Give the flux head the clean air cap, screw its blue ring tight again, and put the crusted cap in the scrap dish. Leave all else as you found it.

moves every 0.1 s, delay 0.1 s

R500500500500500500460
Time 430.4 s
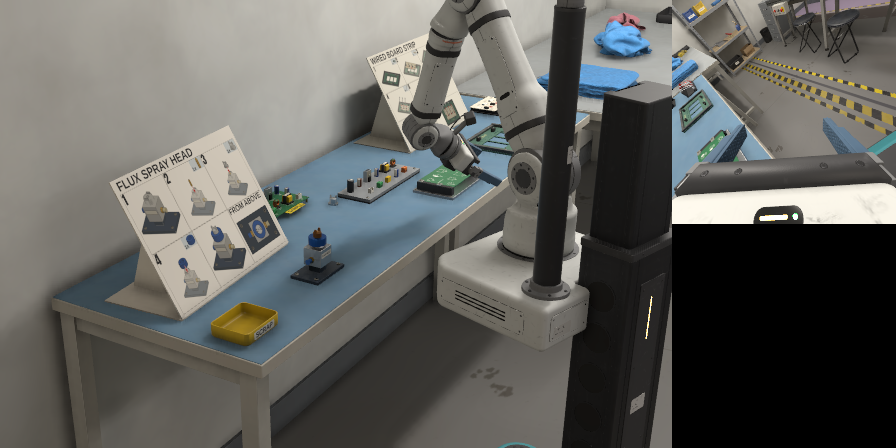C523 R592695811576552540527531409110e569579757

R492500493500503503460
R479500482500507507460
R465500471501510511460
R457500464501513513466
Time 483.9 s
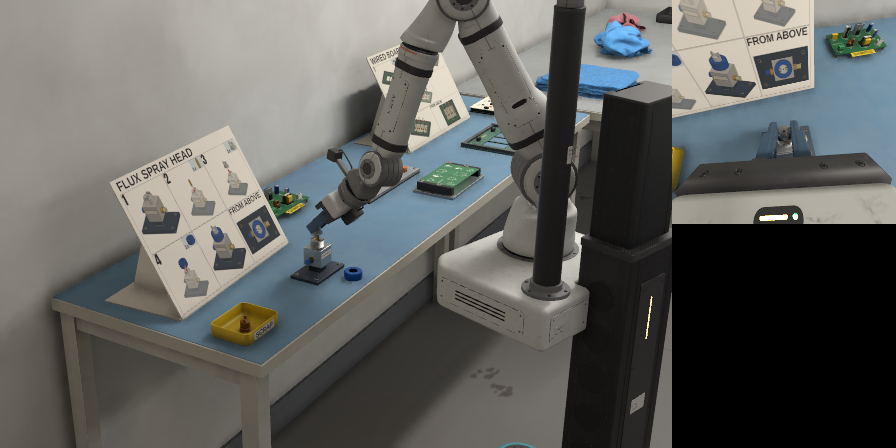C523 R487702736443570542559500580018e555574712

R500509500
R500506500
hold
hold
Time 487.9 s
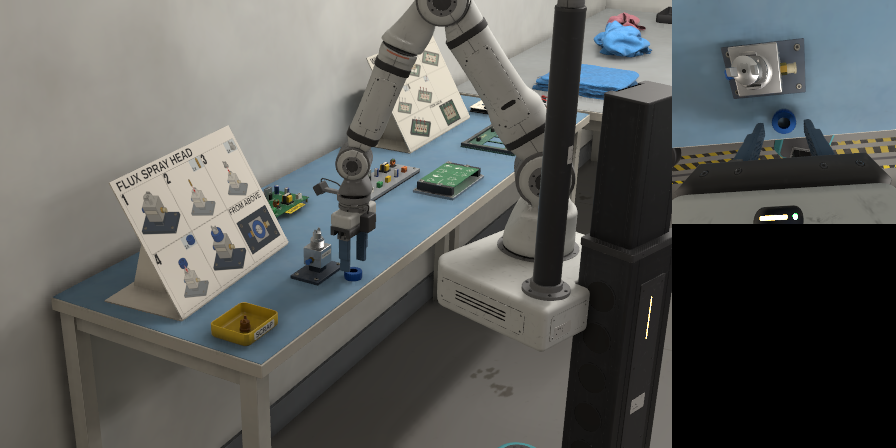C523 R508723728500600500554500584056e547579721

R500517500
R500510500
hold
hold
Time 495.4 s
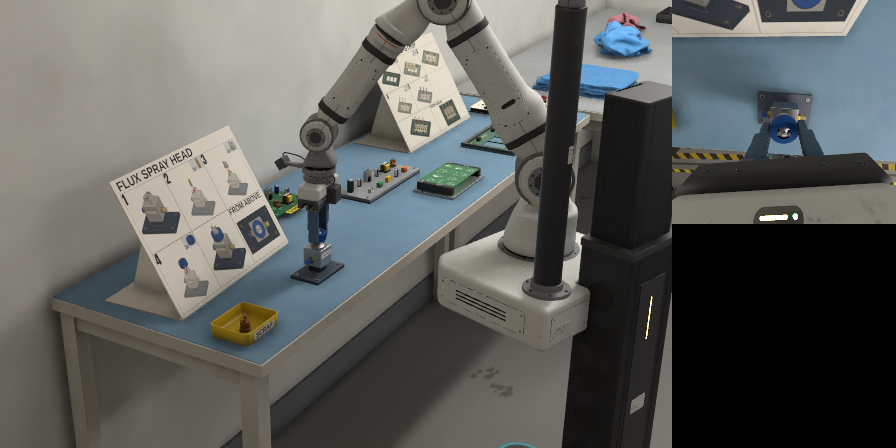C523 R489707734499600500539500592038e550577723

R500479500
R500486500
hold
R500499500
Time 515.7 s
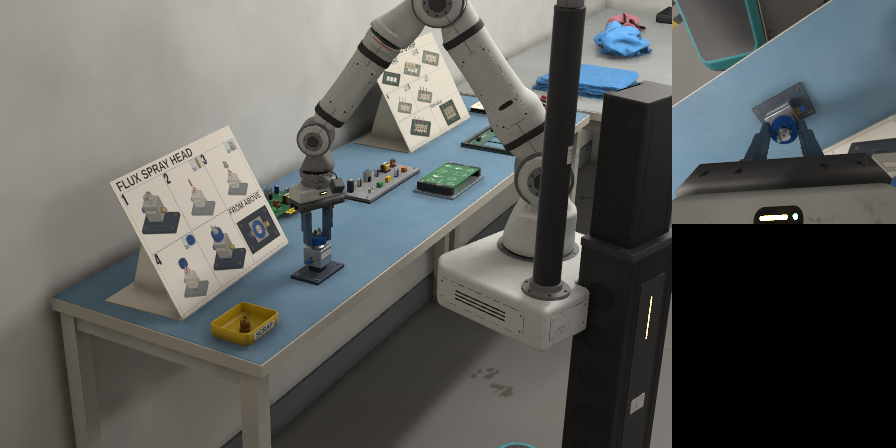C523 R489709735501600501407501463038e547579723

R500500499499561501500
R500500499499561501500
R500500499500560501500
R500500499500560501500
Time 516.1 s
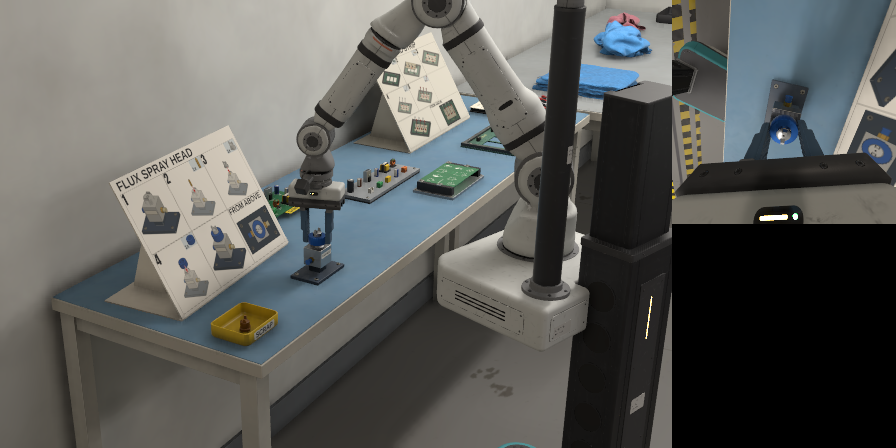C523 R489709735501600500411501545038e547579723

R500500499500561501500
R500500500500561501500
R500500500500557501500
R500500500500537501500
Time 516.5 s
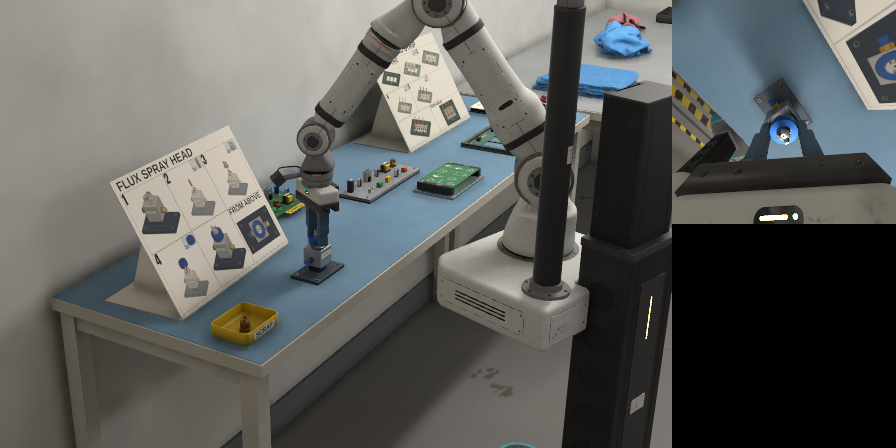C523 R489709734501600500482500598038e547579723

R500500500500516501500
hold
hold
R500500500500500500510
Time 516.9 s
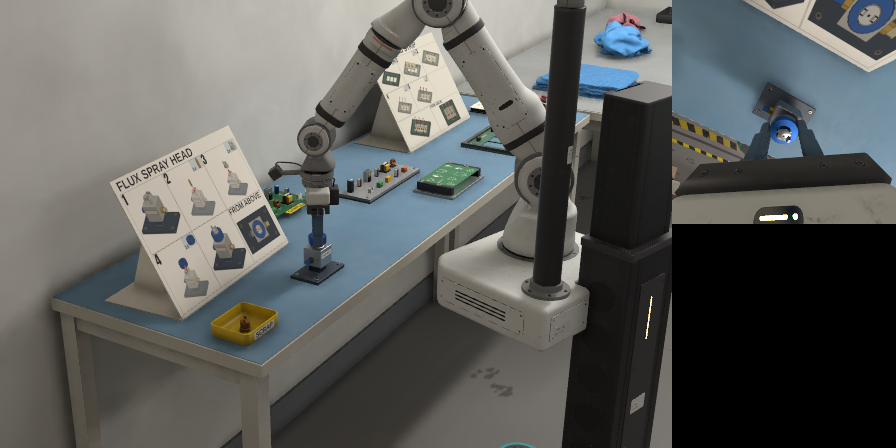C523 R489709734500600500496500600038e548579723

hold
hold
hold
R500499500500496500500
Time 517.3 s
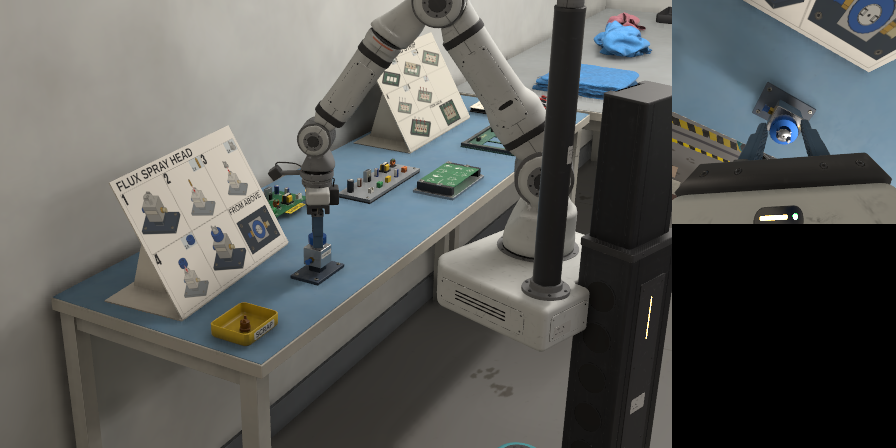C523 R489709734500600500496500600048e547579723

R500499500500477500500
R500500500500455501500
R500500500500442501500
R500500500501440500500
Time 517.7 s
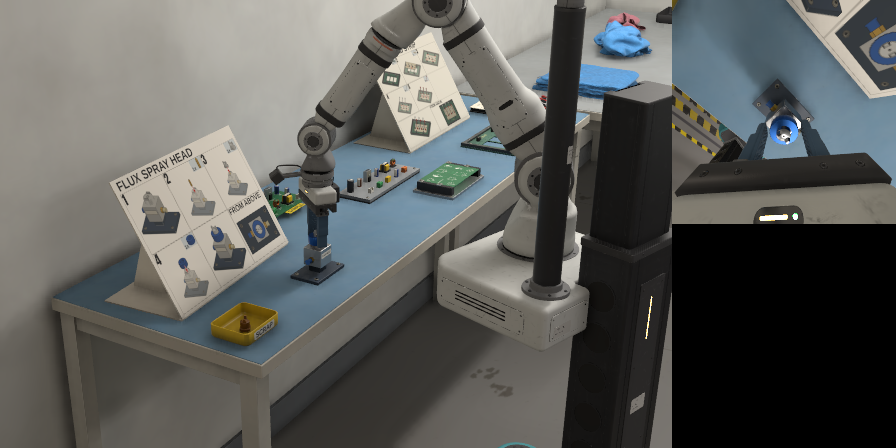C523 R489709734500600500448500585048e548579723

R500499500501440500500
R500500500500439500500
R500500500500439500500
R500500500500439500500
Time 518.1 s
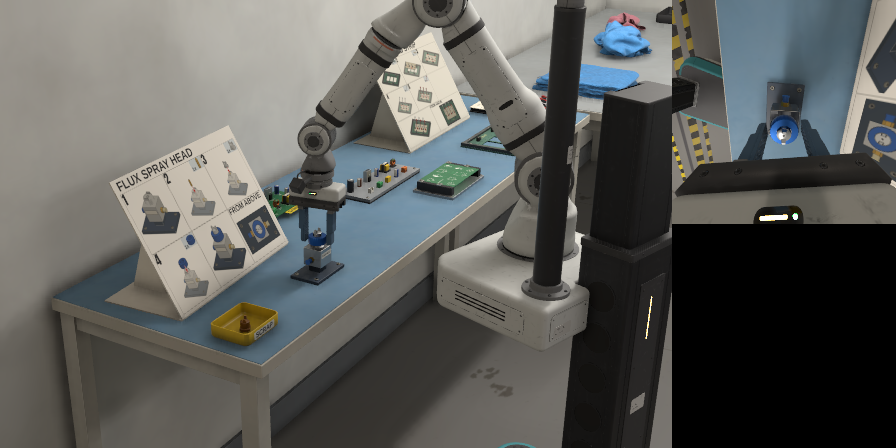C523 R489709735500600500402500518048e548579723

R500500499501440500500
R500500500501440500500
R500500500500439500500
R500500500500439500500
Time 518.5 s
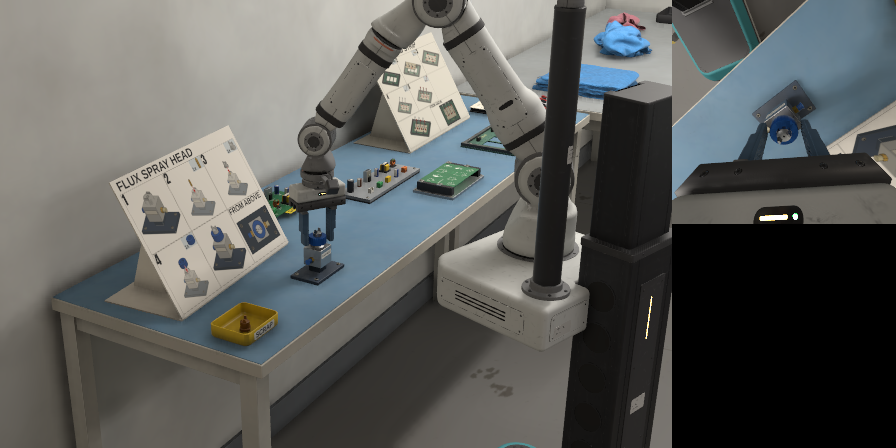C523 R489709734500600500421500439048e548579723

R500499500500440500500
R500499500501440500500
R500500500501439500500
R500500500500439500500
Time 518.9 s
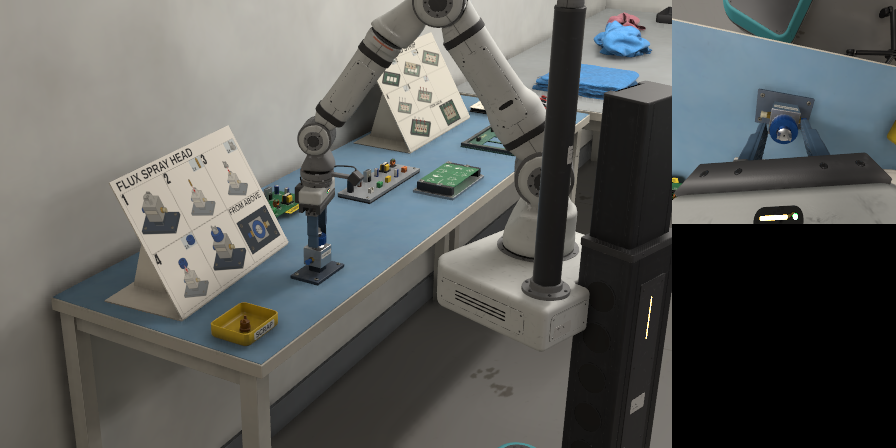C523 R489709734500600500492500400048e548579723

R501500500500440500500
R500500500500440500500
R500500500501439500500
R500500500501439500500
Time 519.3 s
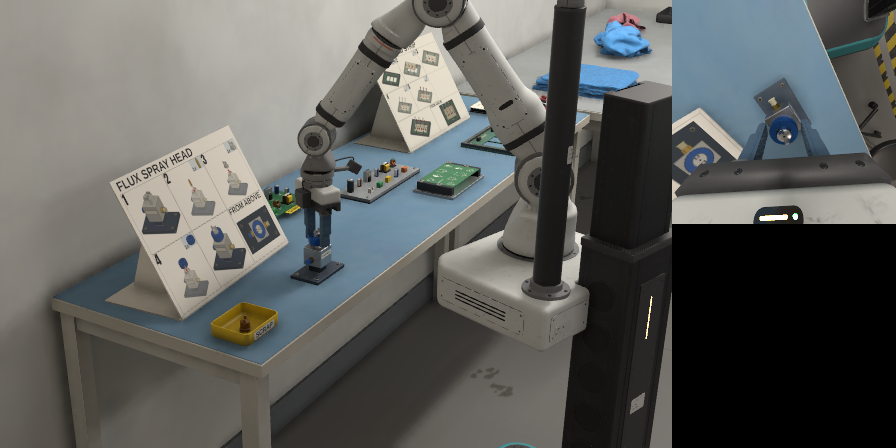C523 R489709734500600500576500435048e547579723

R500500500501439500500
R500499500500440500500
R500499500500440500500
R500500500500444500460
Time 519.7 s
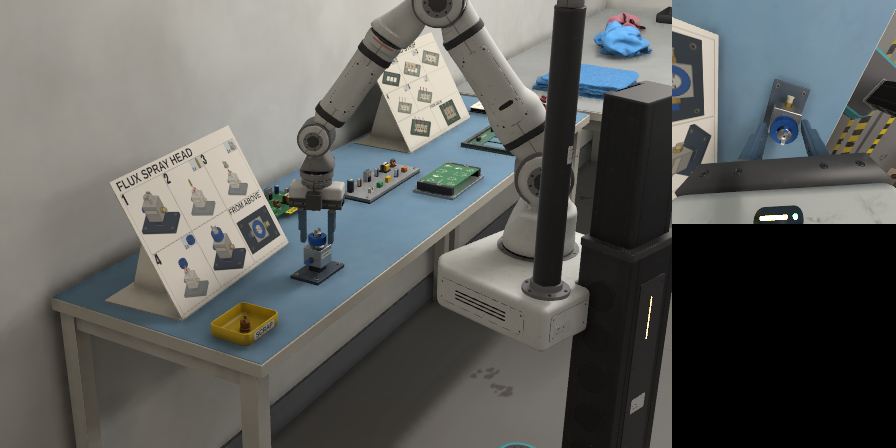C523 R489709734500600500600500502048e548579723

R501500500500464500460
R500500500500486500460
R500500500500499500461
hold
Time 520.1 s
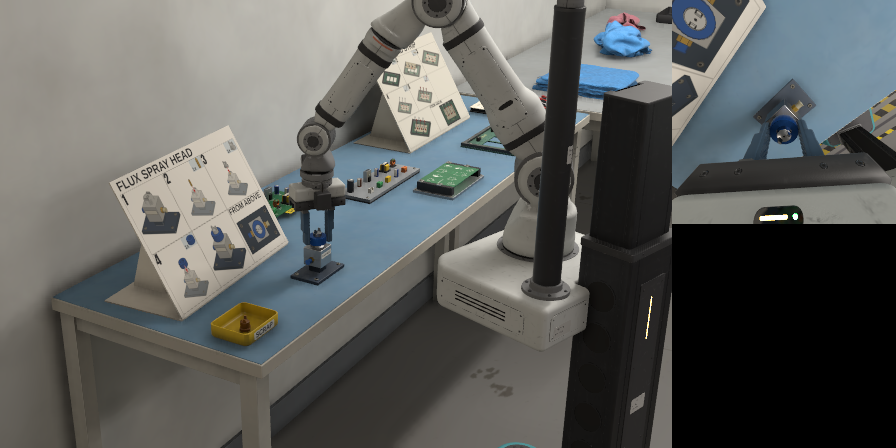C523 R489709734500600500594500533038e547579723

hold
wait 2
R500500500500523500500
R500500500500546500500
R500500500500560500500
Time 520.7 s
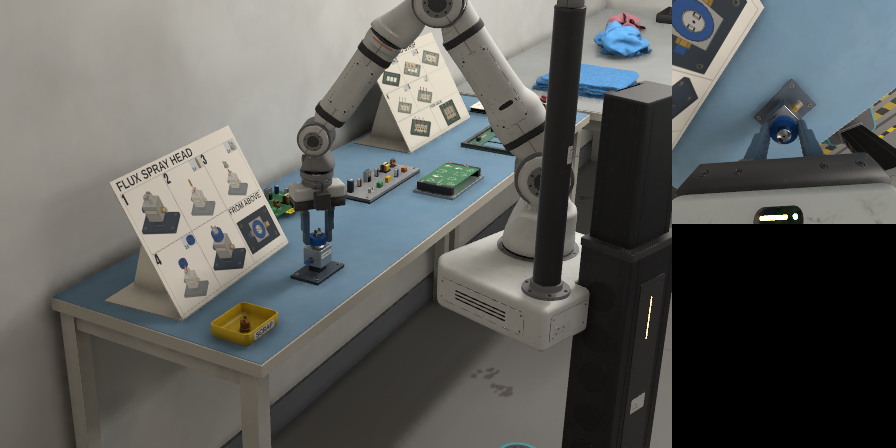C523 R489709734500600500599500514038e547579723

R500500500500560500500
R500500500500561500500
R500500500500561500500
R500500500500561500500
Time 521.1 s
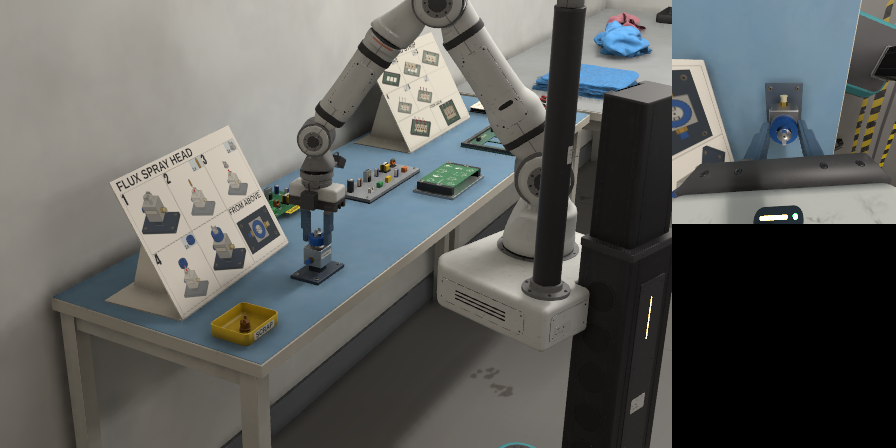C523 R489709734500600500570500428038e547579723

R500500500500560500500
R500500500500560500500
R500500500499561500500
R500500500499561501500
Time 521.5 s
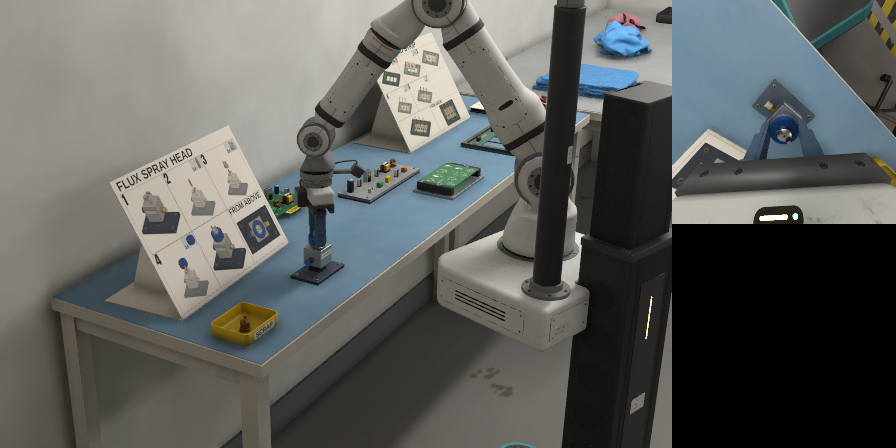C523 R489709734500600500494500400038e547579723

R500500500499561501500
R501500500499560500500
R501500500499560500500
R500500500499561500500
